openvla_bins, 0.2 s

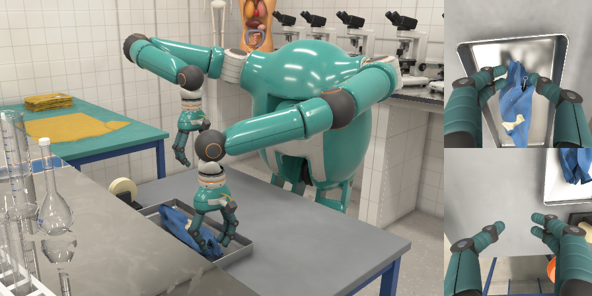R -83 30 1251, 1 95 31, -78 20 -59, 40, tips 0 -29 145, 12 28 147, -12 28 147. L -20 218 996, 1 95 31, -84 18 -51, 34, tips 0 26 146, 12 -25 146, -12 -25 147. Base. Camera 556, -1 -95 -31

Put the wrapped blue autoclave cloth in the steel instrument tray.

128 128 128 128 128 128 81 128 128 128 128 128 128 128 128 128 128 128 128 128 128 128 47 128 127 128 128 128 128 128 129 128 128 128 128
